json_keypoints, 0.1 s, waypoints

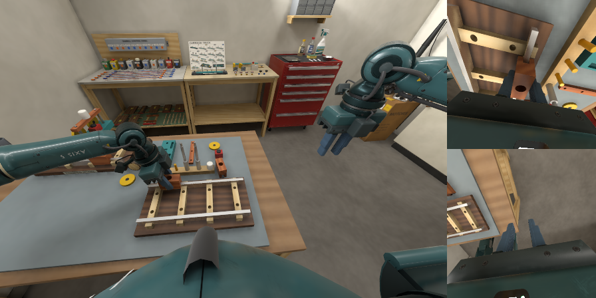R 378 -323 237, 0 0 -100, -2 -100 0, 30. L 436 146 76, -1 -24 -97, 100 -1 0, 30. Base. Camera 112 -8 512, 73 -7 -67, -10 -100 0
{"right": {"points": [378.2, -323.0, 357.4, 378.2, -297.8, 237.5, 377.3, -347.3, 237.3]}, "left": {"points": [436.5, 175.3, 193.0, 460.6, 146.2, 76.4, 410.8, 146.7, 76.6]}, "base": [0.0, 0.0, 0.000]}

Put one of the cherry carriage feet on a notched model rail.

{"right": {"points": [377.4, -323.0, 357.4, 378.1, -297.9, 237.5, 377.2, -347.5, 237.3]}, "left": {"points": [436.4, 174.7, 186.2, 455.6, 146.2, 69.6, 415.8, 146.6, 69.7]}, "base": [-0.4, -0.8, 0.000]}
